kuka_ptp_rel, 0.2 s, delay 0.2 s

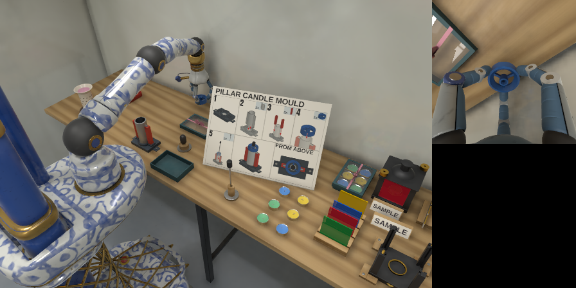R joints -4 67 15 46 -15 68 -5, 687 110 61, 0 0 -100, 94 35 0, 51, tips 0 -34 146, 29 16 146, -30 17 146. Torso joints 519. Base. Camera -268 -789 885, 58 50 -65, 62 -79 -5

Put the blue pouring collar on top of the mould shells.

PTP_REL {A1 0.15, A2 -1.89, A3 0.21, A4 0.57, A5 0.17, A6 1.31, A7 -0.48}
GRIP(36.2)
